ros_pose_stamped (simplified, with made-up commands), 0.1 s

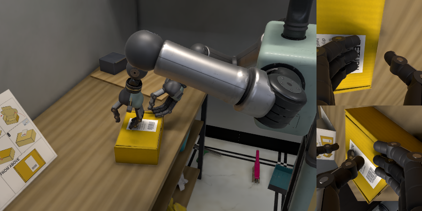R 509 -35 102, 59 49 -64, -50 -41 -76, 12, tips 0 -17 145, 23 15 146, 0 13 146, -23 15 147. L 583 71 96, 23 5 -97, 94 26 24, 40, tips 0 32 145, 23 -22 145, 0 -25 145, -23 -25 145. Base. Camera 108 959 799, 30 -79 -54, -94 -35 -2
right_pose: {position: {x: 0.5094, y: -0.0351, z: 0.1016}, orientation: {x: -0.821, y: 0.385, z: -0.177, w: 0.383}}
right_gripper: {position: 0.0123}
right_thumb: {thumb_x: 0.0000, thumb_y: -0.0166, thumb_z: 0.1447}
right_index: {index_x: 0.0230, index_y: 0.0154, index_z: 0.1462}
right_middle: {middle_x: 0.0000, middle_y: 0.0134, middle_z: 0.1465}
right_ring: {ring_x: -0.0230, ring_y: 0.0153, ring_z: 0.1469}
left_pose: {position: {x: 0.5834, y: 0.0713, z: 0.0963}, orientation: {x: 0.603, y: 0.789, z: 0.092, w: 0.076}}
left_gripper: {position: 0.0398}
left_thumb: {thumb_x: 0.0000, thumb_y: 0.0325, thumb_z: 0.1448}
left_index: {index_x: 0.0230, index_y: -0.0224, index_z: 0.1452}
left_middle: {middle_x: 0.0000, middle_y: -0.0250, middle_z: 0.1448}
left_ring: {ring_x: -0.0230, ring_y: -0.0250, ring_z: 0.1450}
base: {forward: 0.0000, left: 0.0000, turn_left: 0.000}

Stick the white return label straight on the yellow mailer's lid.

right_pose: {position: {x: 0.5082, y: -0.0348, z: 0.0914}, orientation: {x: -0.822, y: 0.381, z: -0.178, w: 0.384}}
right_gripper: {position: 0.0368}
right_thumb: {thumb_x: 0.0000, thumb_y: -0.0166, thumb_z: 0.1451}
right_index: {index_x: 0.0230, index_y: 0.0155, index_z: 0.1462}
right_middle: {middle_x: 0.0000, middle_y: 0.0382, middle_z: 0.1495}
right_ring: {ring_x: -0.0230, ring_y: 0.0250, ring_z: 0.1491}
left_pose: {position: {x: 0.5598, y: 0.0667, z: 0.0890}, orientation: {x: 0.607, y: 0.788, z: 0.085, w: 0.065}}
left_gripper: {position: 0.0476}
left_thumb: {thumb_x: 0.0000, thumb_y: 0.0321, thumb_z: 0.1448}
left_index: {index_x: 0.0230, index_y: -0.0320, index_z: 0.1467}
left_middle: {middle_x: 0.0000, middle_y: -0.0335, middle_z: 0.1473}
left_ring: {ring_x: -0.0230, ring_y: -0.0335, ring_z: 0.1475}
base: {forward: -0.0003, left: 0.0000, turn_left: 0.000}
